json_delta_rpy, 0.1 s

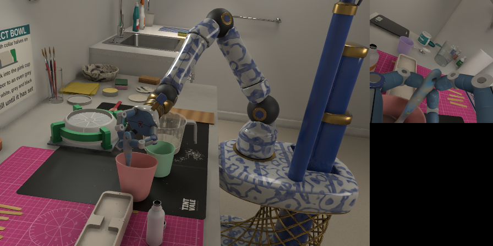R 460 403 179, 26 95 -18, 96 -26 6, 15, tips 0 -20 130, 10 8 130, -11 8 130. Base. Camera 294 1059 549, 3 -91 -41, -99 -8 10

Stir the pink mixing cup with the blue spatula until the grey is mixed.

{"arm": {"position": {"x": 0.3, "y": 0.9, "z": -3.1}, "rotation": {"roll": -3.0, "pitch": 2.7, "yaw": -0.1}, "grip": 0.01}}
